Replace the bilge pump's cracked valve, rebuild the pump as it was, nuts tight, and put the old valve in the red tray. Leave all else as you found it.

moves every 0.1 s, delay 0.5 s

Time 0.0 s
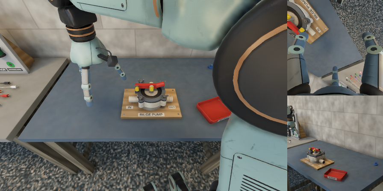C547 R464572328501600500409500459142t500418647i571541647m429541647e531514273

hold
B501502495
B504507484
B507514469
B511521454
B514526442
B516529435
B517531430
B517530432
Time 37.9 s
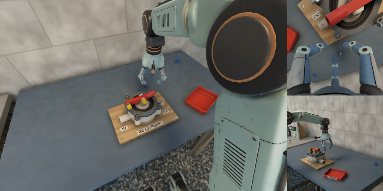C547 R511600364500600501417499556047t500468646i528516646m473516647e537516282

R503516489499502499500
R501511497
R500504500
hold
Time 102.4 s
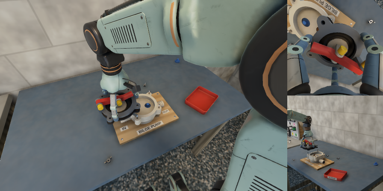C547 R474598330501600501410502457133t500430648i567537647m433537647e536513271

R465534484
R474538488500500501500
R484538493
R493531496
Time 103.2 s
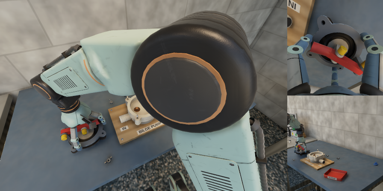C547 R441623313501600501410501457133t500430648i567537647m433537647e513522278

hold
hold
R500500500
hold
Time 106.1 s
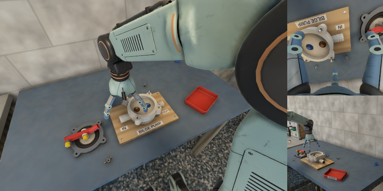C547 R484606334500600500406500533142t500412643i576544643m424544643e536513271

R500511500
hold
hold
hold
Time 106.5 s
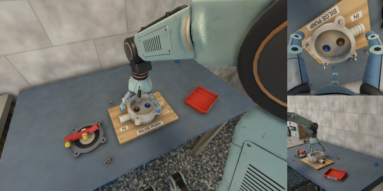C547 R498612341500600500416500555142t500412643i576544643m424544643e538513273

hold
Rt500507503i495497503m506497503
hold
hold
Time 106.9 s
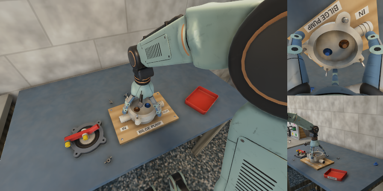C547 R499618341500600500418500557142t500412643i576544643m424544643e537513274

Ri496498501m503498501
Ri496498501m505497501
Rt500502500i495497500m505497500
Rt500503500i496498500m504497500
Rt500505500i499499500m499500500
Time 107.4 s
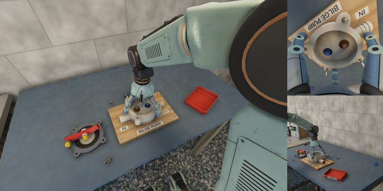C547 R499617341500600500418500557142t500417646i573542645m428542645e537513274

R500500500t500505500i501501500
Rt500504500
Rt500501500i499500500m501500500
Rt500504502i491495503m509495503
Rt500509503i484490504m516491504
Rt500514503i479488504m521488504
Rm519489504
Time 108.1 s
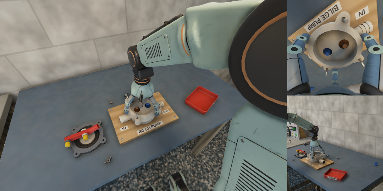C547 R499618342500600500417500556139t500425647i568539646m432539646e537513274

R500499500
R500493500
R500485500500500500500
R500474500
R501466501
R504470506
R509479515
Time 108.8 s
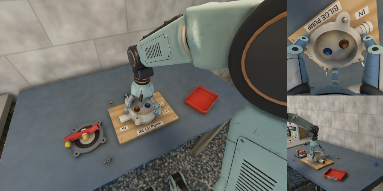C547 R499617342500600500417500556134t500426648i565537647m434537647e537514274

R518488530
R525495541
R528499546
R529502546
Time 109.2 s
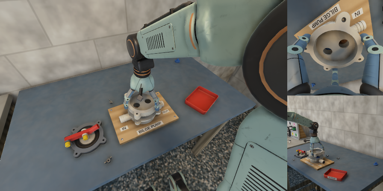C547 R499609342500600500417500556134t500426648i565537647m434537647e539512271

R528505546
R528507546
R528510546502500499500
R528514545m518488504
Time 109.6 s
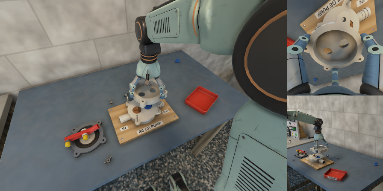C547 R505601351500600500417500557134t500426648i566537647m435537647e538514276

R527518544
R526522543501500500500
R524527539
R521533535
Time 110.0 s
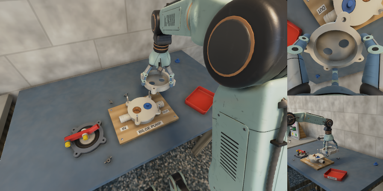C547 R519603374500600499417500556133t500426648i565537647m434537647e537521291

R516538527
R510540517i482489503
R505532508
R501521503
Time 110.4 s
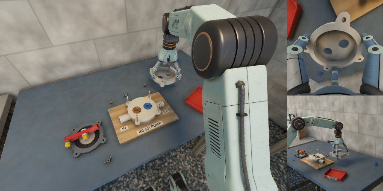C547 R531611393500600500417500556133t500426648i565537647m434537647e540532308

R500510500
hold
hold
hold
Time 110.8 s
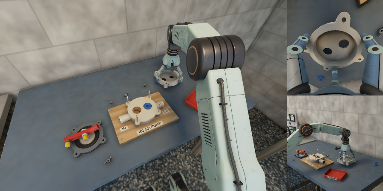C547 R539627405500600500417500556133t500426648i565537647m434537647e542544320

hold
R500500500t500507501i491494502m509495502
R500499500t500501500i500500501m500500501
R500493500t500498500i502501500m498501500
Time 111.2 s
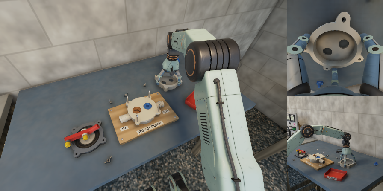C547 R539633406500600501417500556133t500426648i565537647m434537647e542546322

R500487500t500496500i503502500m497502500
R500486499t500489497i508505497m492505496
R500488500t500489496i508505496
R500493500i506504497m495504497
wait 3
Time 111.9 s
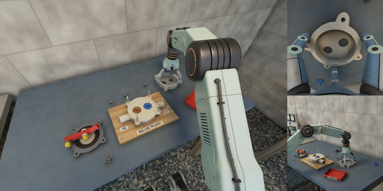C547 R539630406500600501417500556139t500423647i568538647m431538647e542545321

hold
R497490497t500515503i490495503m510495503
R494480492t500514503
R489477483t500510502i493496502m507496502
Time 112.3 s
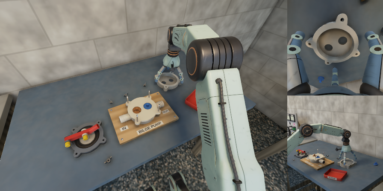C547 R539627406500600501417500556142t500412643i575543644m425543644e542545320

R484478476t500501501i488493501m512493501
R481481472i489493500m511493500
R480484471t500506500i489494500m510494500
R479487470t500509500i490494500m510494500
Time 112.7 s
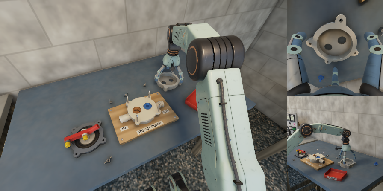C547 R539626405500600501417500556142t500416644i574542644m427542644e542544319

R479489469t500510500i489494500m511494500
R478490469t500509500i489494500m511494500
R478491468t500508500i489494500m511494500
R478492468t500509500i490494500m511494500
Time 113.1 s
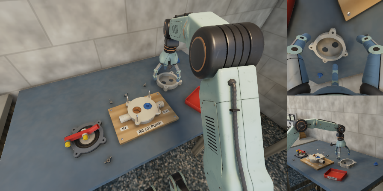C547 R531615394500600501417499556122t500425647i557533646m443533647e540534310

R478493469t500509500i490494500m510494500
R478494468t500510500i490494500m510494500
R479494468t500510500i490494500m510494500
R478495468t500511500i496497500m504497500
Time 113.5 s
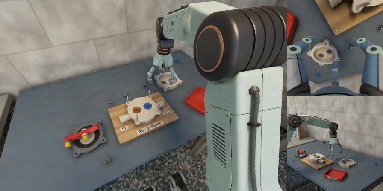C547 R522610381500600501417499556095t500438647i545526646m455526647e537525299

R478496469499501501500t500512500i496497500m504497500
R478497468t500512500i497498500
R478498468499500500500t500501500i498499500m503499500
R477499467t500505499i492495498m509496498
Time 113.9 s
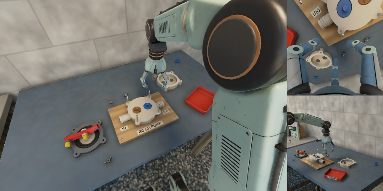C547 R512607367500600501417500556068t500450647i533519647m467519647e536519287

R479501469t500503499i498499499m503499499
R482505475t500509498i493496497m507496497
R487507482t500501500i501501501m498501501
R494504491t500504499i495498499m504498499
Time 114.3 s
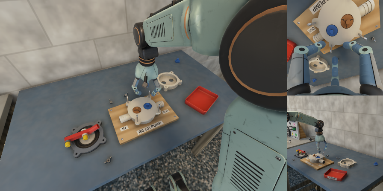C547 R503606354500600501418499557052t500463647i528516647m472516647e537515278

R498501497t500500501i505503502m495503502
Rt500500501
hold
hold
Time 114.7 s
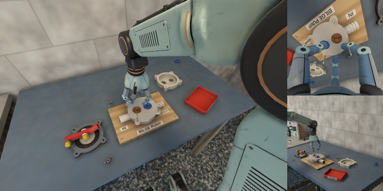C547 R494607340501600501418500557038t500469645i522513644m479513645e538513272

R500507500t500511500i490494500m510494500
R500514500t500512500
R500520500499500500500t500512500i489494500m511493500
R500523500t500502499i497498499m503498499
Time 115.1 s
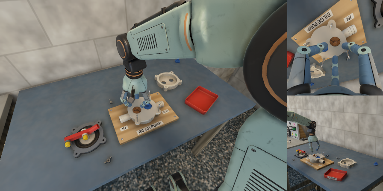C547 R493608339500600501418500557042t500469646i525514646m476514646e538512271

R500521500t500505498i493496497m507496497
R500515500t500501500i499499500m502499500
R500508500t500504499i495497498m505497498
Rt500506498i493496497m507496497
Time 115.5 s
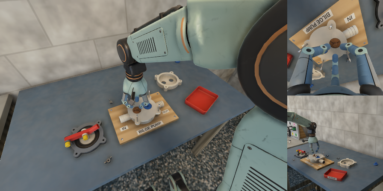C547 R493612339500600500418500557026t500479647i518511647m482511647e537513272

Rt500507497i491495495m509495495
Rm508495496
Rt500502500i496498499m505498498
hold
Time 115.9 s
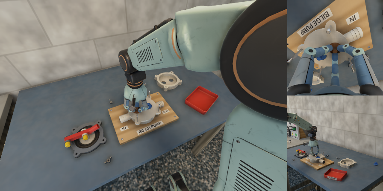C547 R493619338500600500418500557015t500483645i513508645m487507645e535514275

Rt500502499i496498498
hold
Ri495498497m506497497
R500499500
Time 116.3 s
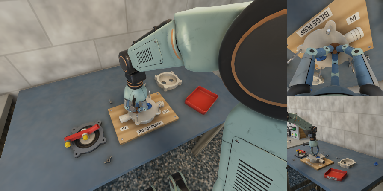C547 R493620339500600500418500557009t500487645i511506644m489506645e535514275

R500494500t500503499
R501486499i496498498
R506475498
R514467498
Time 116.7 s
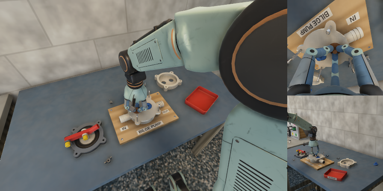C547 R493620339500600500418500557009t500487645i511506645m489506645e535514275

R527467497
R539475495i495498497
R547483494t500504498i494498497m507497497
R549491493i493497497m508496496
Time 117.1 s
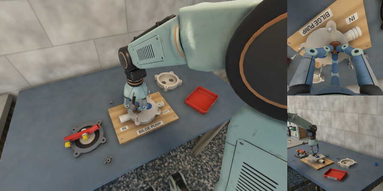C547 R493615338500600500418500557009t500487645i511506645m489506645e536514274

R550498493t500505498
R550505494
R550511494i493497496
R548516494
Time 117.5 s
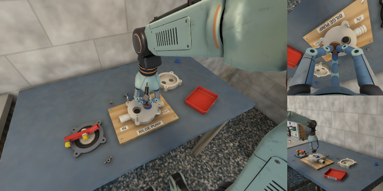C547 R506603337500600500418500557009t500487645i511506644m489506645e542510265

R545523494
R542530495
R535537496
R528542497
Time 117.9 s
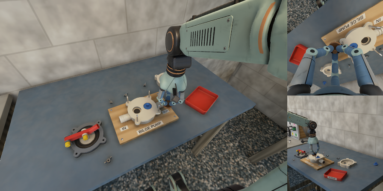C547 R528603334499600500418499557009t500487645i511506645m489506645e545509255

R519541498
R510535499
R504525499
R501515500
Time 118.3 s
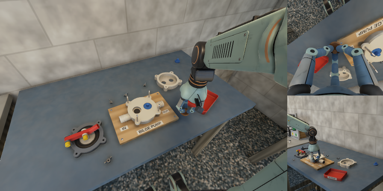C547 R547614331499600500418499557009t500487645i511506644m489506645e543509254

R500508500
hold
hold
hold
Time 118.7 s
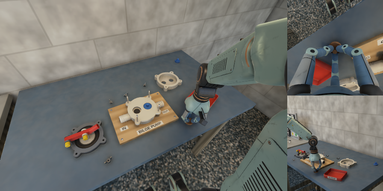C547 R554630330499600499418500557009t500487645i511506644m489506645e543510264

hold
Rt500502499i496498498m504498498
R500499500t500501500i499500500m501500500
R500492500t500498500i502501500m498501500
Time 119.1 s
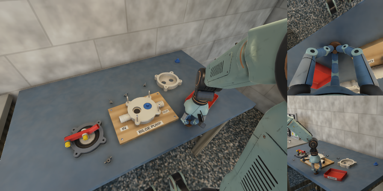C547 R554633330500600499418500557008t500487645i511506644m489506645e543511267

R500483501t500496500i504502500m496502500
R499477509t500488500i510506500m490506500
R497475520t500485501i514508501m486508501
R496477534t500488501
R495481543
R494485547501500500500i503502501
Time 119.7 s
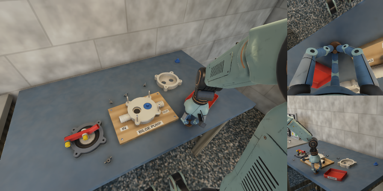C547 R554631330500600500418500557011t500486645i512507645m488506646e543511266

R494487548m499501500
R494489548
R494491549
R494492550
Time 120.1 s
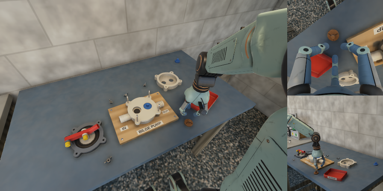C547 R553621339500600500418500557039t500471646i524513646m476513646e543511267

R494493549
R494495549
R494496549502500500500
R494498549
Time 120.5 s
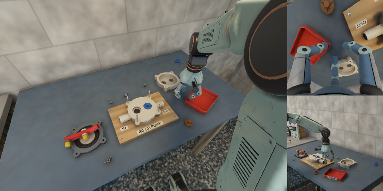C547 R551615360500600500418500557045t500469646i527515646m473515646e544515281

R494500545
R496504535
R498506522
R499503510
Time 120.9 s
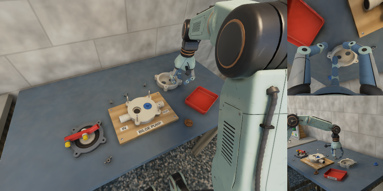C547 R548612382500600500418500557045t500469646i527515646m473515646e545524299

hold
R500500500
hold
hold
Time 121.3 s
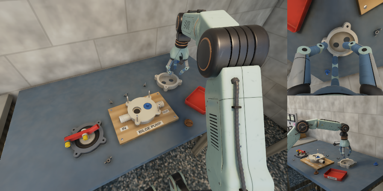C547 R546612401500600500418500557045t500469646i527515646m473515646e545537314

B503497500
B508491500
B513484500
B517478500
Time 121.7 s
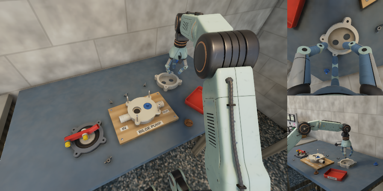C547 R545613404500600501418500557045t500469646i527515646m473515646e545539316

B522473499
B525470499
B527467499
B528466500
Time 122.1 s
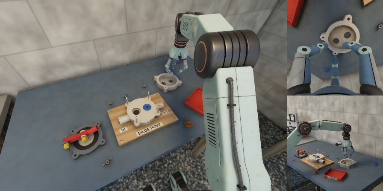C547 R546613404500600502418499557045t500469646i527515646m473515646e545539316

B527466500
B526468499
B524471499
B521475500
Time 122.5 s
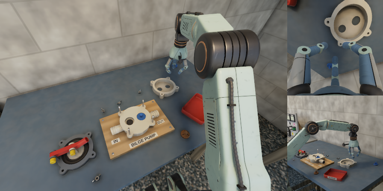C547 R546613404500600501418499557045t500469646i527515646m473515646e544539314

B516479500
B511485500
B507492500
hold
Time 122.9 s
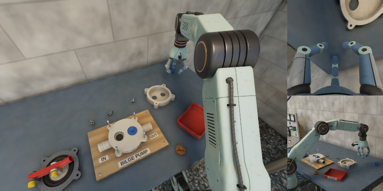C547 R545613403500600501418499557045t500469646i527515646m473515646e544539314

hold
hold
hold
hold
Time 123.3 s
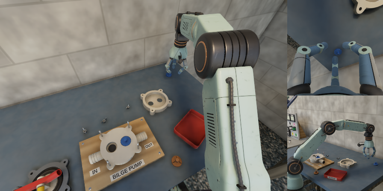C547 R545613403500600501418499557045t500469646i527515646m473515646e544539315

hold
hold
R499501510
R498504522501500500500
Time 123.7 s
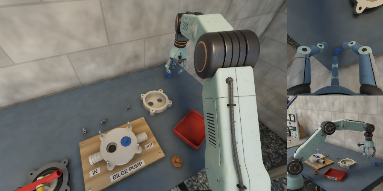C547 R545613404500600501418499557045t500469646i527515646m473515646e545539316

R496513535
R495520541501499500500
R496523532
R498520519502500501500
R499510507
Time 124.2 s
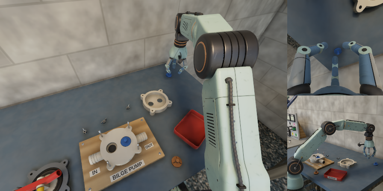C547 R545613405500600502418499557045t500469646i527515646m473515646e545541318

R500503502501500500500
hold
hold
hold
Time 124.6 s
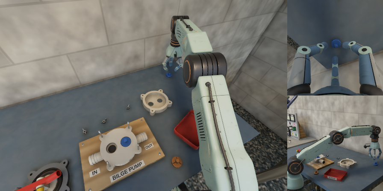C547 R544620419500600502417499557045t500469646i527515646m473515646e546562331

hold
R500510501t500511500i490494500m510494500
R499519502
R499522502t500512500i489494500m510494500
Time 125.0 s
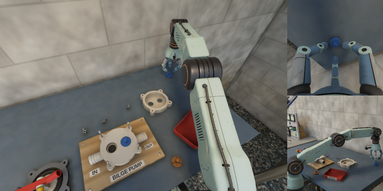C547 R543624422500600504418498557045t500469646i527515646m473515646e546565333

R500518501t500502499i497499499m502499499
R501511500t500505498i493496497m506496497
Rt500504500i496498500m504498500
Rt500503501i498498501m502499501
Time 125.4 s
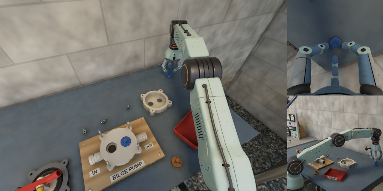C547 R543625422500600504418498557041t500472647i525514647m475514647e546565333

Rt500502501i499499501m502499501
Rt500502500i497498499m503499499
Rt500499500i499500500m500501500
Rt500503499i496498498m504498498
